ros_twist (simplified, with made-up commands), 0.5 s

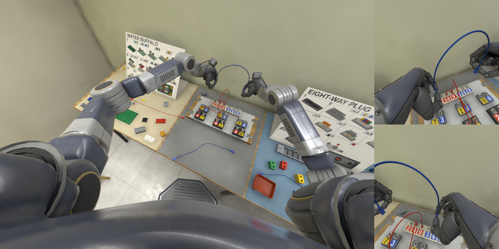R 606 -235 228, 29 45 -85, 90 -42 9, 1, tips 17 34 106, 20 55 108, 6 45 63, -10 43 56, -22 42 51. L 637 -91 227, -17 -46 -87, -93 38 -2, 0, tips 18 -35 106, 19 -55 108, 6 -44 64, -10 -42 57, -21 -41 51. Base. Camera 103 5 730, 49 5 -87, 9 -100 0

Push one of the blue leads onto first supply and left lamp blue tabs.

right_twist: {linear: {x: -0.002, y: 0.000, z: 0.001}, angular: {x: 0.00, y: 0.00, z: 0.00}}
right_gripper: {position: 0.000}
right_thumb: {thumb_x: 0.000, thumb_y: 0.000, thumb_z: 0.000}
right_index: {index_x: 0.000, index_y: 0.000, index_z: 0.000}
right_middle: {middle_x: 0.000, middle_y: 0.000, middle_z: 0.000}
right_ring: {ring_x: 0.000, ring_y: 0.000, ring_z: 0.000}
right_little: {little_x: 0.000, little_y: 0.000, little_z: 0.000}
left_twist: {linear: {x: -0.001, y: 0.000, z: 0.001}, angular: {x: 0.00, y: 0.00, z: 0.00}}
left_gripper: {position: 0.000}
left_thumb: {thumb_x: 0.000, thumb_y: 0.000, thumb_z: 0.000}
left_index: {index_x: 0.000, index_y: 0.000, index_z: 0.000}
left_middle: {middle_x: 0.000, middle_y: 0.000, middle_z: 0.000}
left_ring: {ring_x: 0.000, ring_y: 0.000, ring_z: 0.000}
left_little: {little_x: 0.000, little_y: 0.000, little_z: 0.000}
cmd_vel: {linear: {x: 0.072, y: -0.013}, angular: {z: 0.072}}
